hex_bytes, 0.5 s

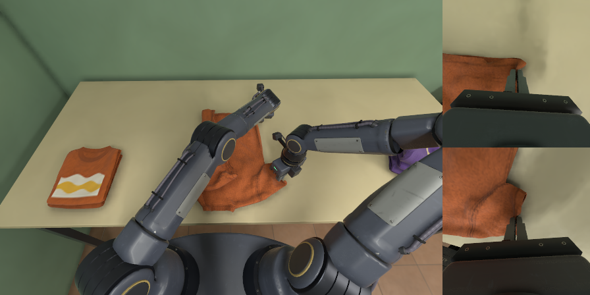R 219 664 337, -4 100 -2, 87 5 50, 3. L 154 663 646, -4 86 50, 100 5 0, 4. Base. Head 0 54. Camera 681, 0 81 58, 100 0 0

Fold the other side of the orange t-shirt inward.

8946CE55B69F7F6A5BFFF8B273A6AA6397B47BCF47800800800800800
